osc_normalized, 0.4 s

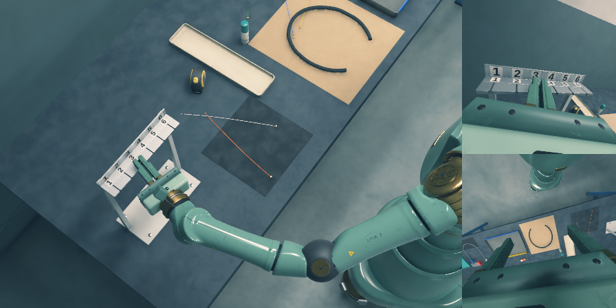R 312 -155 579, 0 0 -100, 0 100 0, 110. L 644 580 362, 98 -19 -4, -19 -98 -1, 5. Base. Camera 68 843 1644, 30 -29 -91, -76 -64 -4

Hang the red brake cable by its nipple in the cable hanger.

[0.000, 0.000, 0.000, 0.000, 0.000, 0.000, -1.00, 0.007, 0.003, -0.020, 0.000, 0.000, 0.000, 1.00, 0.000, 0.000, 0.000]
